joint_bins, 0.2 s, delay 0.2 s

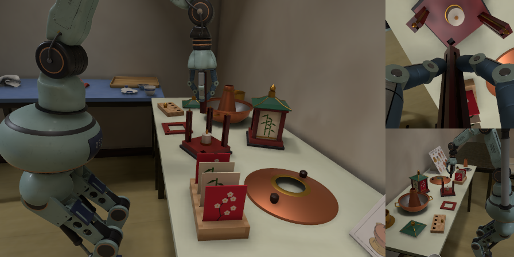R joints 11 10 109 3 48 27, 434 -84 217, 7 -1 -100, 77 -64 6, 14, tips 0 -13 146, 15 8 146, -13 8 146. Torso joints 247. Base. Camera 336 -851 411, 9 92 -37, 100 -7 5

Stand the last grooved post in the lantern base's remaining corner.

130 146 129 129 112 129 1 128 128 128 128 128 128 128 128 128 128 128 128 128
